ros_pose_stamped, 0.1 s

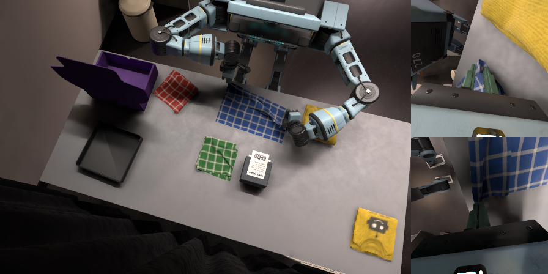R 339 -132 856, 13 0 -99, 99 1 13, 1. L 421 188 825, -72 -23 -65, 62 20 -76, 18. Base. Camera 1026 4 2142, -28 -12 -95, -28 96 -4
right_pose: {position: {x: 0.3393, y: -0.1324, z: 0.8557}, orientation: {x: 0.703, y: 0.708, z: 0.046, w: 0.048}}
right_gripper: {position: 0.0013}
left_pose: {position: {x: 0.4213, y: 0.1877, z: 0.8247}, orientation: {x: -0.534, y: -0.735, z: 0.338, w: 0.245}}
left_gripper: {position: 0.0182}
base: {forward: 0.0000, left: 0.0000, turn_left: 0.000}

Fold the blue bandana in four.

right_pose: {position: {x: 0.3395, y: -0.1326, z: 0.8556}, orientation: {x: 0.703, y: 0.708, z: 0.047, w: 0.049}}
right_gripper: {position: 0.0005}
left_pose: {position: {x: 0.4194, y: 0.1874, z: 0.8245}, orientation: {x: -0.534, y: -0.735, z: 0.338, w: 0.246}}
base: {forward: 0.0000, left: 0.0001, turn_left: 0.000}
